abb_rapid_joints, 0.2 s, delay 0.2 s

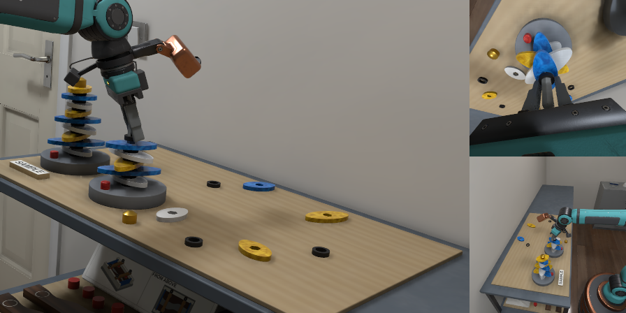R joints -11 -11 106 -9 66 25, 614 80 140, 33 -7 -94, 20 98 -1, 27. Base. Camera 61 -1079 417, 55 80 -23, 84 -54 11
MoveAbsJ [-11.4,-10.5,106.4,-8.7,66.0,25.3], vmax, fine, tool0;
g_MoveTo 26.9;
Set_base [0.0,0.0,0.0];

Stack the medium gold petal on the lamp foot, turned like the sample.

MoveAbsJ [-11.4,-10.7,107.1,-8.6,64.9,25.4], vmax, fine, tool0;
g_MoveTo 41.9;
